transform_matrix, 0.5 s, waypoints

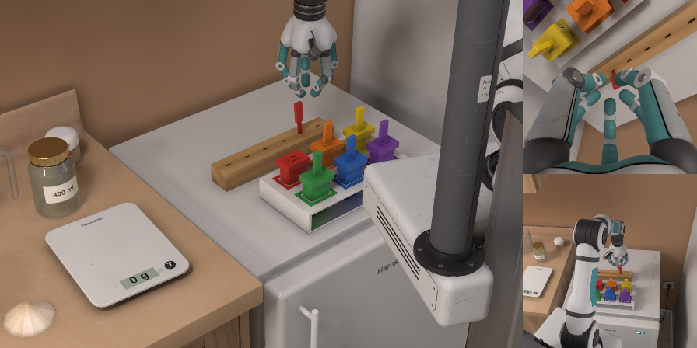R 602 155 165, -1 1 -100, 92 39 0, 27, tips 0 -21 147, 21 -7 147, 13 18 147, -12 18 147, -21 -7 147. Base. Camera -811 638 1001, 79 -22 -57, -27 -96 -1
matrix: -0.395 0.919 -0.005 0.602 0.919 0.395 0.012 0.155 0.013 0.000 -1.000 0.165; gripper: 0.027; thumb: 0.000 -0.021 0.147; index: 0.021 -0.007 0.147; middle: 0.013 0.018 0.147; ring: -0.012 0.018 0.147; little: -0.021 -0.007 0.147
base: 0.000 0.000 0.000

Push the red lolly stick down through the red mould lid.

matrix: -0.387 0.922 -0.002 0.627 0.922 0.387 0.001 0.157 0.002 -0.002 -1.000 0.138; thumb: 0.000 -0.021 0.146; middle: 0.013 0.019 0.146; ring: -0.013 0.018 0.146; little: -0.022 -0.007 0.146
